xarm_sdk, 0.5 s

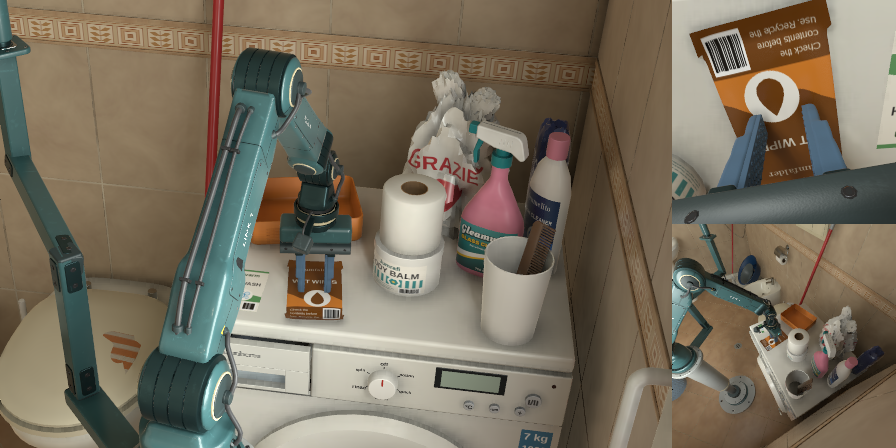R 391 279 18, 0 0 -100, -80 60 0, 31. Camera -379 -727 958, 53 65 -55, 79 -61 4
arm.set_servo_cartesian([391.0, 278.8, 18.5, -179.8, 0.0, -127.1])
arm.set_gripper_position(240)

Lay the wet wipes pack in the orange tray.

arm.set_servo_cartesian([390.5, 278.0, 12.8, -179.8, 0.1, -127.2])
arm.set_gripper_position(193)
